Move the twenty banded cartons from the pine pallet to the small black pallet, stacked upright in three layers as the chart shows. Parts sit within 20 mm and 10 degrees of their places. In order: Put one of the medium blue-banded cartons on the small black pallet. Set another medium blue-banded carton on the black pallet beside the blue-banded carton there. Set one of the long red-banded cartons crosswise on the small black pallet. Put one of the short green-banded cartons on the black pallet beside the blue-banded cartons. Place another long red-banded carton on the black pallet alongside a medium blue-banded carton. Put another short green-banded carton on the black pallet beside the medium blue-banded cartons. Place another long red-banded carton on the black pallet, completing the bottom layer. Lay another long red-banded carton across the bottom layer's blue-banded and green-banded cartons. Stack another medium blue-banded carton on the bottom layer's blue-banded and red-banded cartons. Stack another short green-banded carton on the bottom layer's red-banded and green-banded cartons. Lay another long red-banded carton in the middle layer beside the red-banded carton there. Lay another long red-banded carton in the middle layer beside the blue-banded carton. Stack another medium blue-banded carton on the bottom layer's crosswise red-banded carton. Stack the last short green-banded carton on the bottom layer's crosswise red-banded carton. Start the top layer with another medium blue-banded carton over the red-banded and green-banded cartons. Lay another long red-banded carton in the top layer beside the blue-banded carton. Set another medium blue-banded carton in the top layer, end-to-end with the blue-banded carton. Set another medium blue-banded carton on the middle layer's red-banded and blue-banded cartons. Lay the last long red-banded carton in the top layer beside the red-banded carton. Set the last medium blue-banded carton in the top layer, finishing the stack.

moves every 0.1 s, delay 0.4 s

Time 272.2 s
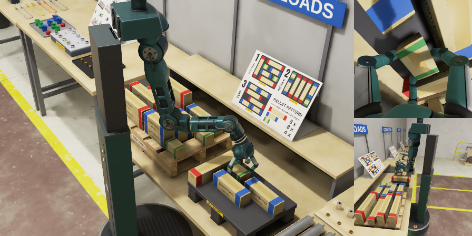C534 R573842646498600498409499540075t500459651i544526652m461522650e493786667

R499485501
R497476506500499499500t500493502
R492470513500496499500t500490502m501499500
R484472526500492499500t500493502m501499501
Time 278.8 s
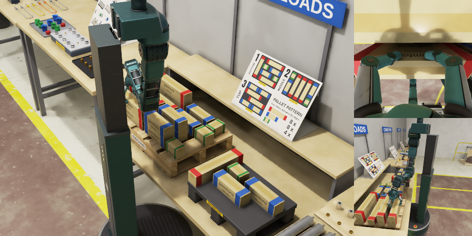C534 R441825774500600500511500401067t500462651i533519651m457525652e466782697

R501460498500501500500
R504462496500503500500
R511471493500509500500
R519480489500515500500
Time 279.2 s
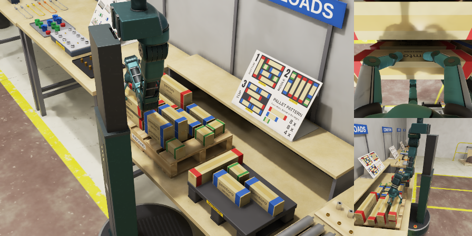C534 R440818775500600500511500401064t500465651i530517651m455526653e466782698

R527487483499519500500
R532491479499520500500
R536495476499520500500
R538496475500520500500
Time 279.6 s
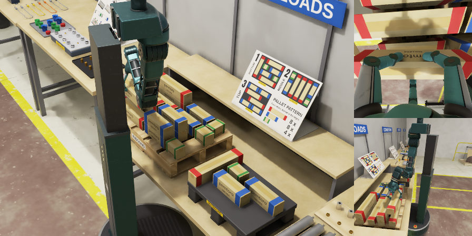C534 R443805773500600501502501400063t500466651i529517651m455526653e464781702

R540498474500520500500
R541498473500520500500
R542499472499520500500
R542499471499520499500
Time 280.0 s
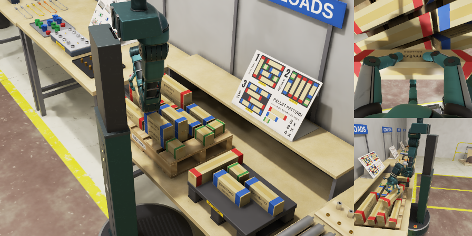C534 R457802764500600500474500403063t500466651i529517651m455526653e468783697

R541500471499520499500
R541500471500520499500
R541500471500520500500
R541501471499520500500
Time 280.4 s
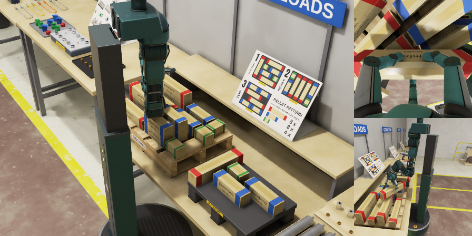C534 R474801752499600500447500415063t500466651i529517651m455526653e473785688

R540501471499519500500
R540501470499519499500
R540500470500520499500
R539501470500520499500
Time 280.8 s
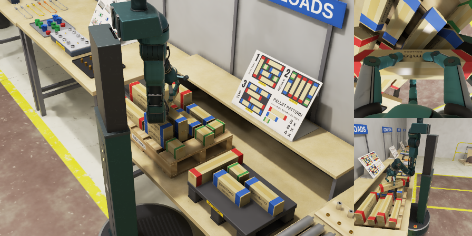C534 R491802740499600501425500434063t500466651i529517651m455526653e476787679

R539501469500520500500
R538502468499520500500
R538503467499520499500
R538503466499519499500
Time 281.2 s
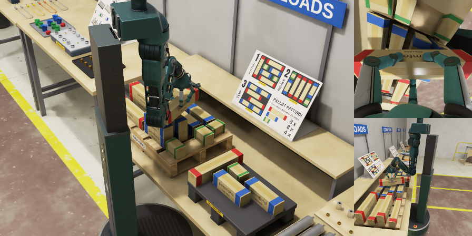C534 R507803728499600500410500457063t500466651i529517651m455526653e477787672

R537504465500519499500
R536504465500520499500
R536505464499520499500
R537505464499520499500
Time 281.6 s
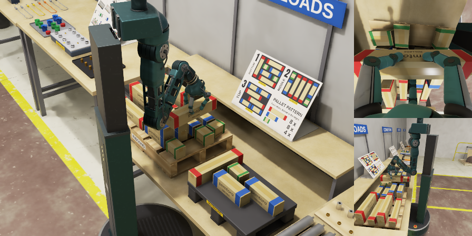C534 R523804714499600500401499485063t500466651i529517651m455526653e476787669

R537505463499519499500
R537505463500520499500
R537505462500520499500
R537505461499520499500
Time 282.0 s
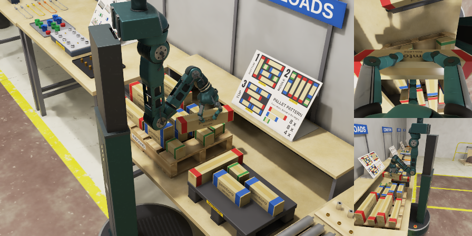C534 R537806699499600500401499513063t500466651i529517651m455526653e476787670

R537505460499519500500
R537505460500520500500
R538505460500520499500
R537505460499520499500
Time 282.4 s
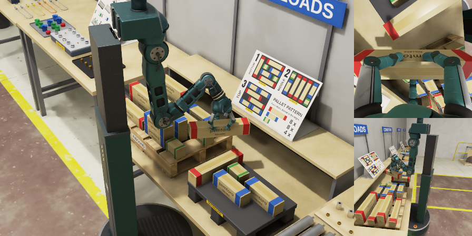C534 R552809684500600501409500541063t500466651i529517651m455526653e482787673

R537505460499519499500
R536505460499520499500
R536505460500520499500
R535505460500520500500
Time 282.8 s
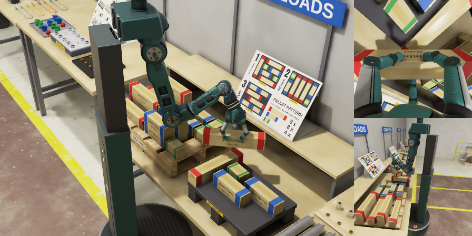C534 R567812667499600501424499565063t500466651i529517651m455526653e494785673

R534506461500519500500
R533506463499519499500
R530507466499519499500
R526508470500519498500
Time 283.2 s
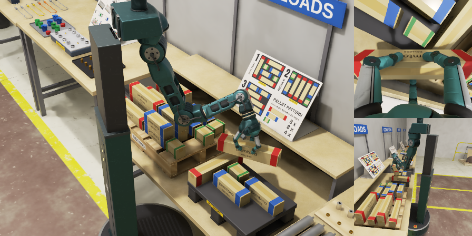C534 R581815650500600501446499584063t500466651i529517651m455526653e508781669

R520509476500516498500
R514509483500513498500
R509507491500509499500
R505504495500506499500
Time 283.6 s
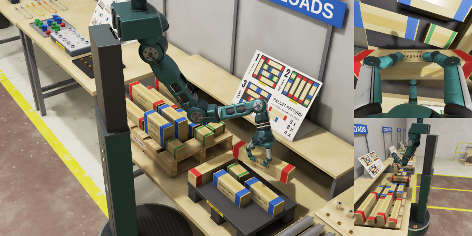C534 R594818635499600500471499596063t500466651i529517651m455526653e523773663

R503501498500503499500
hold
hold
hold
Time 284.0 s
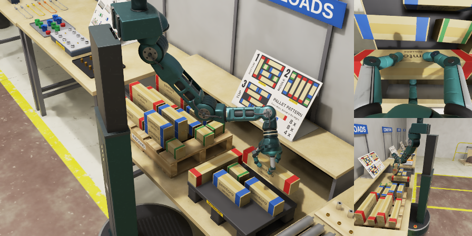C534 R599823628501600501488499599062t500466651i529517651m455526653e531767659

R500504501
R500511501501499499500
R500521501
R500528500
R500529500
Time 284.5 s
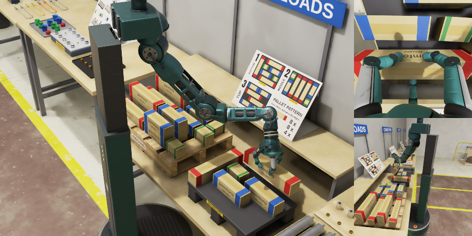C534 R599823628501600501490499599062t500466651i529517651m455526653e532766659

R500527500
R500521500
R500513500
R500505500
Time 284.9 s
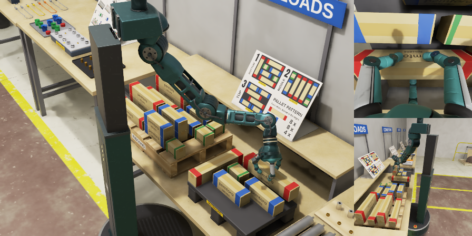C534 R600833628502600502489499599062t500466651i529517651m455526653e532765659

hold
hold
Ri485491495
R500500500t500504499i492495498m524486495
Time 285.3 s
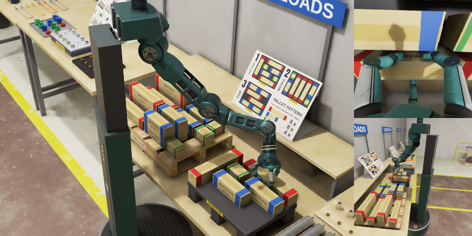C534 R600841628502600502489499599062t500466651i529517650m455526653e535763658

R500499500t500492501i505503501m511493498
R500497500t500485502i514508502m503498500
R500494500t500483502i515509502m502499500
R499489501t500486501i514508501
R498481503500498501500t500494500i507504500m502499499
